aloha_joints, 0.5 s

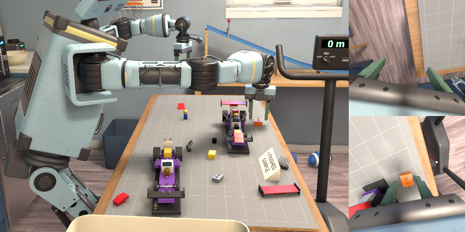R joints 112 30 -90 52 89 -88 -29, 655 -303 44, 0 0 -100, 78 -62 0, 48. L joints 125 35 -96 72 -82 94 -17, 604 260 142, 0 0 -100, -80 -59 0, 110. Torso joints 435. Base. Camera -186 -1378 528, 39 86 -34, 91 -41 -1
[2.180, 0.611, -1.667, 1.250, -1.423, 1.638, -0.298, 1.00, 1.954, 0.516, -1.576, 0.901, 1.562, -1.544, -0.515, 0.43, 0.435, 0.000, 0.000, 0.000]

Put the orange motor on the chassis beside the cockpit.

[2.180, 0.611, -1.667, 1.250, -1.422, 1.638, -0.298, 1.00, 1.938, 0.515, -1.575, 0.899, 1.555, -1.529, -0.515, 0.43, 0.435, 0.000, 0.000, 0.000]
